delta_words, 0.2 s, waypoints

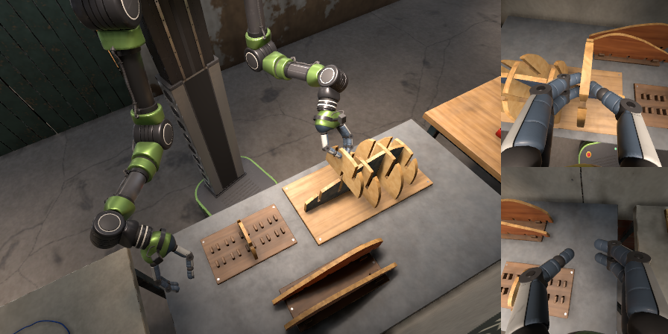R -271 790 177, 42 71 -57, -81 0 -59, 29, tips 0 -24 146, 12 22 147, -12 22 147. L 218 781 560, 37 68 -63, -88 4 -48, 6, tips 0 12 144, 12 -11 147, -12 -11 146. Base. Camera 1044, -9 83 56, 99 11 0

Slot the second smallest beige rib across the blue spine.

R right 0 open 1t500500500i500500500m500500500 L left 1 down 20 away 1 tipaway 0 close 6t500479489i500519491m500518491 B500500500
